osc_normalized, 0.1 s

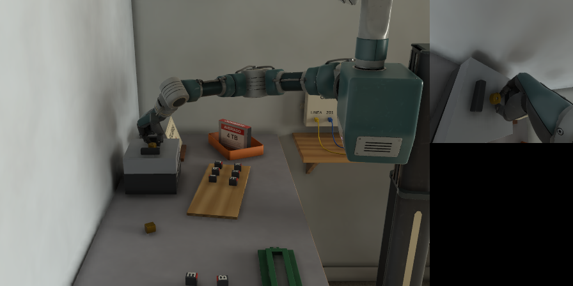R 669 -185 144, -7 -29 -96, 96 -26 1, 5, tips 13 33 123, 16 61 124, 7 45 62, -10 43 56, -22 42 51. Base. Camera 271 1169 690, 13 -92 -37, -99 -14 -1

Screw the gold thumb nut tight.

[0.002, 0.000, 0.000, -0.003, 0.005, -0.112, 1.00, 0.006, 0.002, -0.002, -0.002, 0.006, 0.001, 0.000, 0.000, 0.000, 0.000, 0.000, 0.000, 0.000, 0.000, 0.000, 0.000, 0.000, 0.000]
